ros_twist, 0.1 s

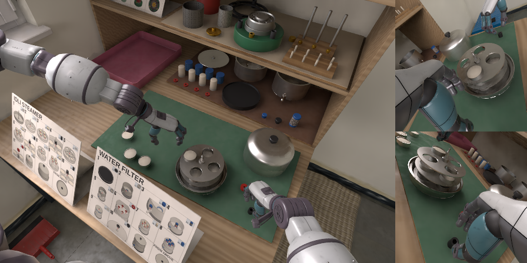R 620 -298 74, 0 1 -100, 69 72 0, 38, tips 21 29 153, 34 87 154, 9 87 155. L 624 114 145, 1 1 -100, -68 74 0, 70, tips 21 -13 154, 34 -103 154, 9 -103 154. Base. Camera 201 -304 926, 53 34 -77, 58 -82 3

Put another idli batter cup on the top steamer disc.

right_twist: {linear: {x: 0.000, y: 0.000, z: 0.000}, angular: {x: 0.00, y: 0.00, z: 0.00}}
right_gripper: {position: 0.039}
right_thumb: {thumb_x: 0.000, thumb_y: 0.000, thumb_z: 0.000}
right_index: {index_x: 0.000, index_y: 0.000, index_z: 0.000}
right_middle: {middle_x: 0.000, middle_y: 0.000, middle_z: 0.000}
left_twist: {linear: {x: -0.027, y: 0.232, z: -0.051}, angular: {x: 0.00, y: 0.01, z: -0.50}}
left_gripper: {position: 0.070}
left_thumb: {thumb_x: 0.000, thumb_y: 0.000, thumb_z: 0.000}
left_index: {index_x: 0.000, index_y: 0.000, index_z: 0.000}
left_middle: {middle_x: 0.000, middle_y: 0.000, middle_z: 0.000}
cmd_vel: {linear: {x: 0.000, y: 0.000}, angular: {z: 0.00}}
